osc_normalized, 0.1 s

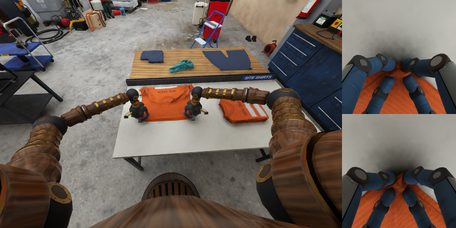R 645 -229 21, 0 0 -100, 0 100 0, 26, tips 0 -23 179, 24 0 179, 0 22 179, -22 0 179. L 661 199 20, 0 0 -100, 0 100 0, 27, tips 0 22 179, 22 0 179, 0 -24 179, -23 0 179. Base. Head -5 55. Camera 110 -7 846, 57 -5 -82, -9 -100 0

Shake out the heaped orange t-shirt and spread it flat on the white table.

[0.000, 0.000, 0.000, 0.000, 0.000, 0.000, 0.83, 0.000, 0.011, 0.000, -0.010, 0.000, 0.000, 0.000, -0.008, 0.001, 0.011, 0.000, 0.001, 0.000, 0.000, 0.000, 0.000, 0.000, 0.000, 0.81, 0.000, -0.011, 0.000, -0.008, 0.000, 0.003, 0.000, 0.009, 0.001, 0.008, 0.000, 0.003, 0.000, 0.000, 0.000, 0.000, 0.000]
